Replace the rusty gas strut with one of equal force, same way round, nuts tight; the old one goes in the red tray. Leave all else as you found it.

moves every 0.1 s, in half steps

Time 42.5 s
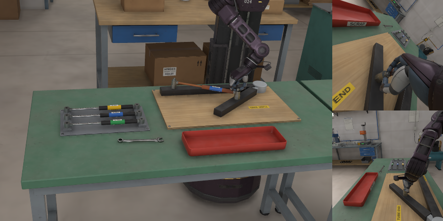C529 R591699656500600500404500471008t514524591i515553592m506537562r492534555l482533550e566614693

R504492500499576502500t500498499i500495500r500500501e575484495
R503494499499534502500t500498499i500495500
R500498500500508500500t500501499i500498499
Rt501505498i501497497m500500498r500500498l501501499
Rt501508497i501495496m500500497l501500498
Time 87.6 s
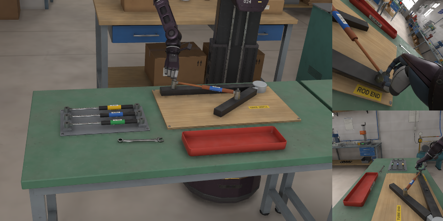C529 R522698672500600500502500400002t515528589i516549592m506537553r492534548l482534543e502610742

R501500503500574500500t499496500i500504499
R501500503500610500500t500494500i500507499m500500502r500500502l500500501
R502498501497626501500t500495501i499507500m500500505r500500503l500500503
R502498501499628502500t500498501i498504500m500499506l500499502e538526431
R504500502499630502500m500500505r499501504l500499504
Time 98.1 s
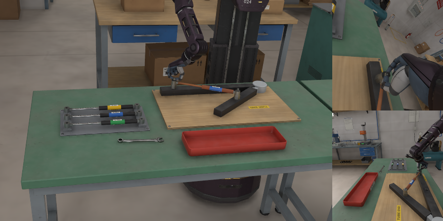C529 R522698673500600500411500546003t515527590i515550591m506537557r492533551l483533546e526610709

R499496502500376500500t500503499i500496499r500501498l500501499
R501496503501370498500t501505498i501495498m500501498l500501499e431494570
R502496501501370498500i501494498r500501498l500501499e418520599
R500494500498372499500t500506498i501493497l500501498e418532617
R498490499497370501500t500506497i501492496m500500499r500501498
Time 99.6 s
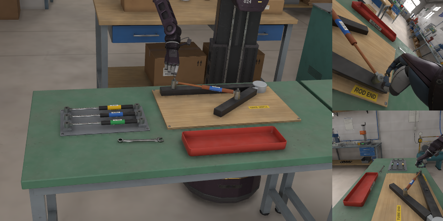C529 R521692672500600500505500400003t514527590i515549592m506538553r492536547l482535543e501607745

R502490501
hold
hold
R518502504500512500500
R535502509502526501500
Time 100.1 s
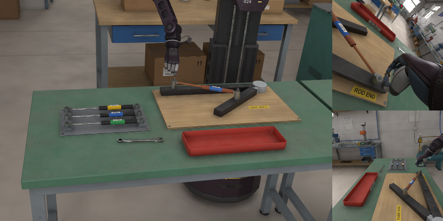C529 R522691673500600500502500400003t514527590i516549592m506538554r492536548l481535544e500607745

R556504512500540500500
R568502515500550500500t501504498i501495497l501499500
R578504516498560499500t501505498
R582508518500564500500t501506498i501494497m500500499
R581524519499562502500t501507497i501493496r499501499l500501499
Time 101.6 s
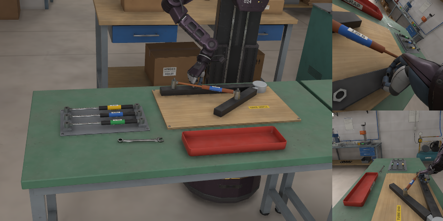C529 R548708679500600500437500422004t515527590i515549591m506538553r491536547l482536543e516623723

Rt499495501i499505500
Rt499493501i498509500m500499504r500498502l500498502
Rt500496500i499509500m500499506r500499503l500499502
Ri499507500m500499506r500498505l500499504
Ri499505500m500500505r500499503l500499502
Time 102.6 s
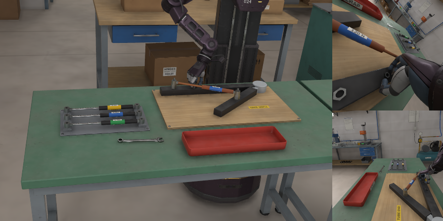C529 R548708679500600499437499423015t514520590i514560591m506536562r491534554l482533549e516623723

R503490499l500500501
R503472499i500499500
R503450499i500499500
R506428496500498500500i500498500
R520420480500486500500i500498499
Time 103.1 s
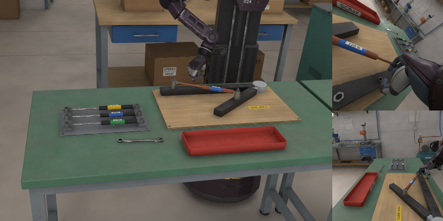C529 R549697678500600499438500422013t514521590i514558592m506536562r491534555l482533550e513619724

R541424457502468501500t500504499i501495498m500500499r500500499l500500499
R558442441502454501500t500501500i500499500m499500500r500499500l501500500
R563464434500452500500t500499500
R553482441500458500500m500500501r500500501
R542490455500468500500t500499500
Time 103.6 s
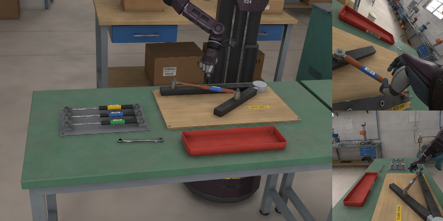C529 R561687664500600501469500405012t514522590i514557592m505536562r491534555l483533550e516614719

R528494473498478499500
hold
R503498499
hold
R502498501
hold
Rt500498503i500504504m500500503
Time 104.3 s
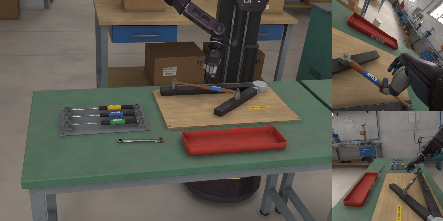C529 R564686661500600500475500403012t514522590i514557592m505536563r491534556l483533550e517613717

Rt500490511i500514512m499502517
Rt500480514i503524513m499520535
Rt499473510i503524508m500546538
Rt499479504i504515502m501545525
Rt499488499i504506500m501531508
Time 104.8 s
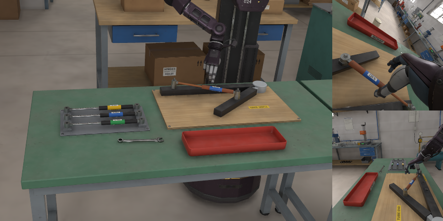C529 R564686661500600500475500403072t513495605i517586605m505573605r491534556l483533550e517613717

Rt499494499i503503499m501516500
Ri502503499m500508499
hold
Rt500508501i500494501m500494500
R501502503t500517501i500486501m500488500
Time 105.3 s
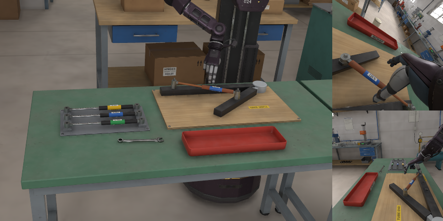C529 R564686661500600500475500403080t513491603i520588605m505588605r491534556l483533550e517613717

R501504503i500486501m500488500
R501506503t500513500i500489500m500488500
R504510502t500514500i500489500m500488500
R504514502t500514500i500489500m500488500
R502516501t500506500i500489500m500488500
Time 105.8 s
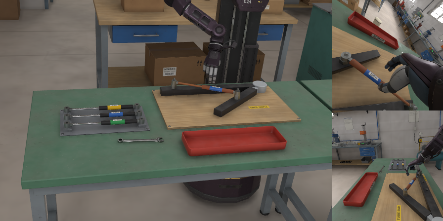C529 R564689662500600500475500403039t513515604i520567606m505568605r491534556l483533550e518614717

R501516503t500503500i500495500m500493500
R501518503t500502500i500494500m500495500
R501520503t500503500m500496500
R502520501t500500499i500498500m500499500
R502518501t500506499i500496499m500496499r500500499l500500499
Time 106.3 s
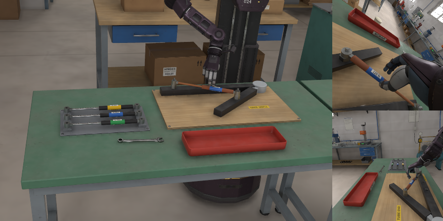C529 R563693662500600500475500403026t513519604i520558606m505559605r491534556l483533550e519617717

R502518501t500499500i500499500m500499500r501500500l499500500
R502518501t500505499i500497499m500497499r500500499l500500499
R502516501t500499501i500501500m500501500r500500501l500500501
R501514503
R501512503
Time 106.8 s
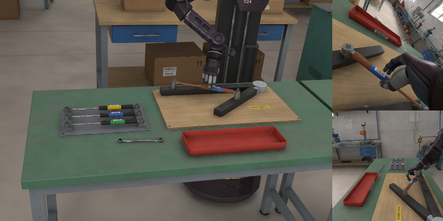C529 R563698662500600500475500403023t513521604i520557605m505557605r492534556l482533550e520619716

R502508501
R502504501l500500499
hold
hold
Rt500506499i500495500m500496500
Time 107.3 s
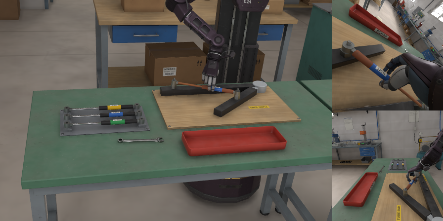C529 R563699662500600500475500403024t512521605i520557605m505558605r492534556l482533550e520620716

hold
Rt500506500i500495500m500496500
Rt500501500i500495500m500496500
Rt500498500i500499500m500496500
Rm500495500
R504500502t501507498i499497499m500499499r500500499
Rt502517496i499493498m500497498r500500497l501500498
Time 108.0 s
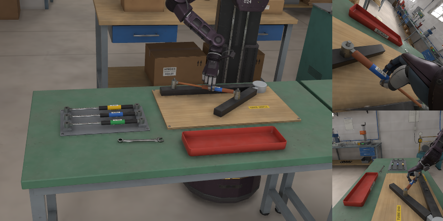C529 R563699662500600500475500403014t513524604i520551605m505551605r492534556l482533550e520620716

Rt502523492i498490496m500494496
Ri498489496m499492496
Rm499491496r500500498l501500498
Rr500500498
Rt502519493i499488496r500500498l500500498
Rr500500498l500500498
hold
Rr500500498l500500498
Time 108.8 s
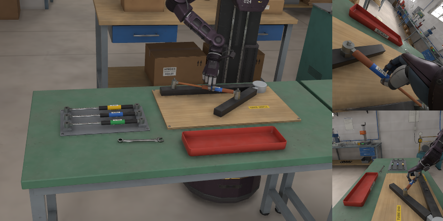C529 R564699662500600500475500403012t513527604i521551605m505552605r492534550l482533545e520620716

R502492501e499490497
R502482501
R502480501r500501498l500501499
R502486501
hold
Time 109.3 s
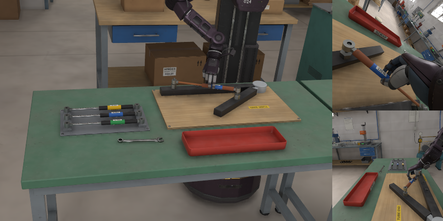C529 R563697662500600500475500403012t513526604i521551605m505551605r492534548l482534543e520618716

hold
hold
R502486501501500503500t502520493m500492497r499501499l500501500
R504478502502500505500
R504480502
hold
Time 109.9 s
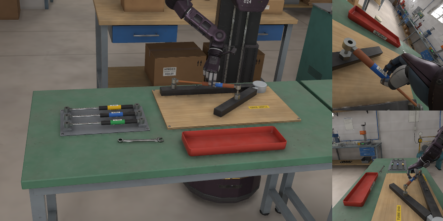C529 R563694662498600501475500403012t512526604i521551605m505551605r491535547l482535543e520616715

hold
hold
R504498502501500507500
R504496500501500512500
R504496500502500510500
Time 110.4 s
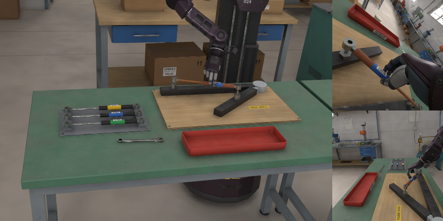C529 R564694662494600501475500403012t513526604i521551605m505551605r491535547l482535543e521616714

hold
hold
R502490501501500503500
R502486501501500507500
R504486502
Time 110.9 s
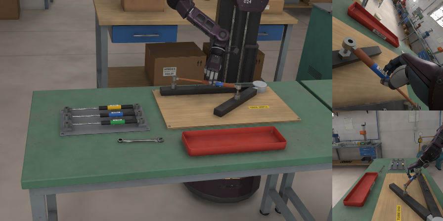C529 R563692662491600503475500403012t513526604i521551605m505551605r491535547l482535543e522616713

hold
hold
hold
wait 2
R501500503
hold
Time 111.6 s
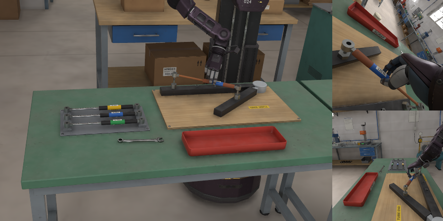C529 R564692662489599503475500403012t513526604i521551605m505551605r491535547l482535543e522615713

hold
hold
R501488503499500497500
R501480503498500495500
R501482503
hold
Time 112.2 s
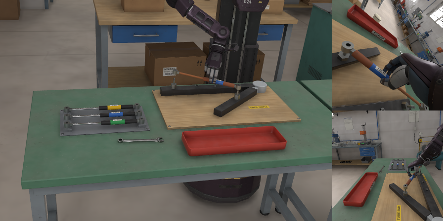C529 R564690662492600502475500403012t513526604i521551605m505551605r491535547l482535543e521614714

hold
hold
R502494501500500496500
R501492503498500490500
hold
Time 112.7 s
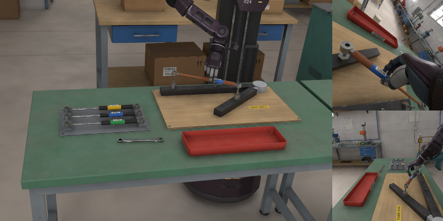C529 R564689662495600501475500403012t512526604i521551605m505551605r491535547l482535543e519614715

R501496503
Rt503520492i497488495r500501500
hold
hold
R501492503
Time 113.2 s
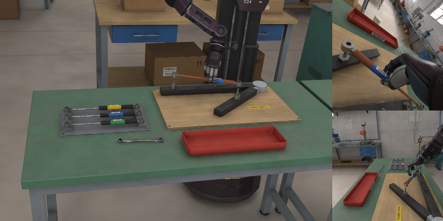C529 R564689662496600501475500403012t512526604i519551605m505551605r491536547l482535543e519614716

R501486503
R502482501
R502480501
R502478501
R501474503
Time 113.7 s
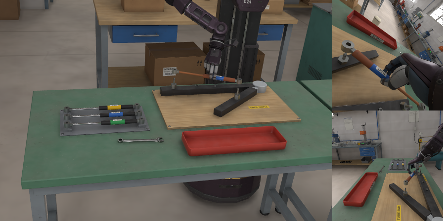C529 R563685662496600501475500403012t512526604i519551605m505551605r491536547l482535543e518612716

R501464503501500498500
R501450503
R502430501499500497500
R502414501
R504406502499500497500
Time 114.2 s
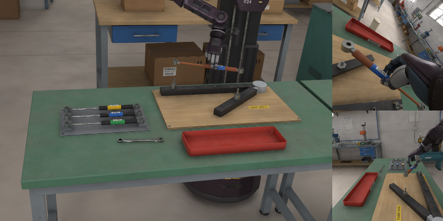C529 R563671662498600501475500403012t512526604i519551605m505551605r491536547l482535543e515606719

R503412503499500497500e485460513
R501428503499500497500e490468513
R502446501e491476511
R502470501
hold
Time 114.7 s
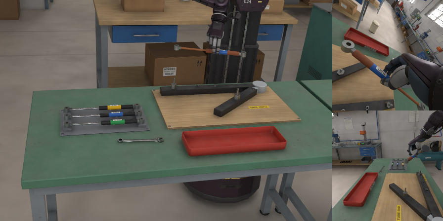C529 R563656662500600500475500403012t512526604i519551605m505551605r491536547l482535543e513599721

hold
hold
B500498503
B501493512
B501486525
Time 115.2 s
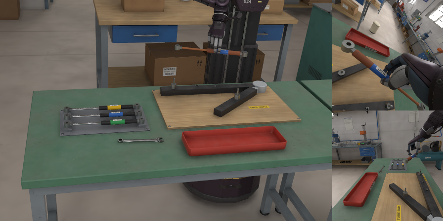C529 R565655661500600500477500403012t512526604i519551605m505551605r491536547l482535543e513599720

B502478539
B503471550
B504465560
B505461568
B505458574
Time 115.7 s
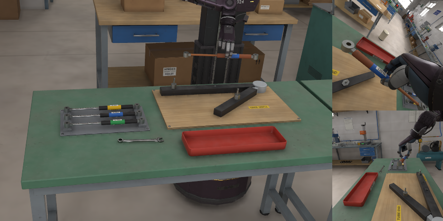C529 R575656649500600500498500400012t512526604i519551605m505551605r491536547l482535543e512600698

B506457577
B506457578
B506458575
B505460570
Rt503519493m500492496 B504463564
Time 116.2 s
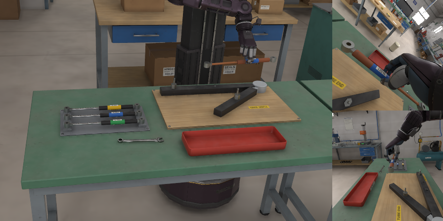C529 R594656637500600500525500403012t512526604i519551605m505551605r491536547l482535543e520599667

B504468556
B503474546
B502482533
B501489520
hold
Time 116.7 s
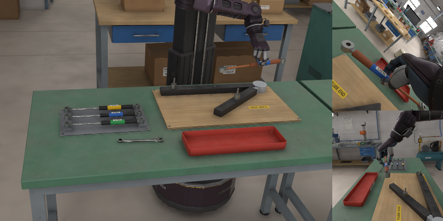C529 R604656634500600500538500407012t513526604i519551605m506551605r491536547l482535543e528599652

hold
hold
hold
hold
hold
